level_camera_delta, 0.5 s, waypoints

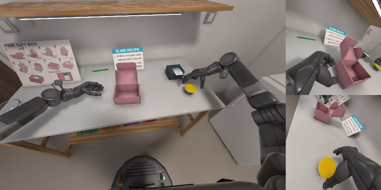R 342 453 474, 0 100 0, -90 0 44, 96, tips 15 -12 123, 24 106 124, 6 107 125, -10 40 66, -21 39 59. L -262 439 401, 89 46 6, 6 0 -100, 40, tips 15 -19 125, 21 -74 125, 4 -75 125, -13 -75 121, -28 -77 109. Base. Head -4 45. Camera 1334, 0 77 64, 100 -1 0

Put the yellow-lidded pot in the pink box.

R500515500500500500491t500510501i500492501m500495500r500500500l500500500 L500500500500500500499t500500500i500501501m500500500r500500500l500500500 B500500500 E500500
